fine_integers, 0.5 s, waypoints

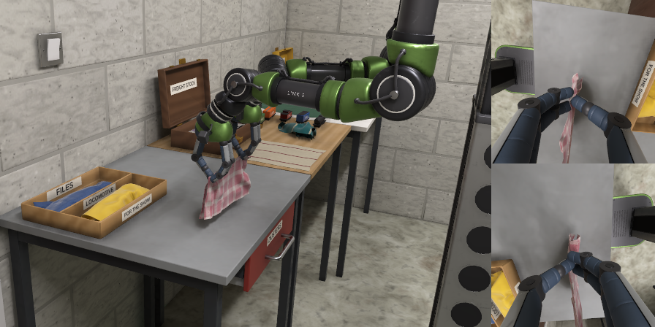R 488 -35 949, 0 0 -100, -100 1 0, 0, tips 0 -6 145, 12 0 145, -12 5 147. L 488 164 949, 0 0 -100, 100 3 0, 0, tips 0 6 142, 12 -8 145, -12 -8 145. Base. Camera 12 1216 1381, 33 -89 -33, -93 -37 5
48789,-3535,94877,22071,-22333,-5,0,0,-595,14485,1152,28,14492,-1151,491,14691,48816,16357,94923,21890,22465,-9,0,0,601,14189,1152,-776,14502,-1151,-789,14489,0,0,0

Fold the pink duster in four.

52165,-4107,93296,21953,-22213,-127,0,0,1085,13569,1152,-760,14068,-1152,-975,14000,52224,15743,93397,21831,22726,-173,0,0,-298,13776,1152,149,14096,-1151,112,14086,-11,1,0
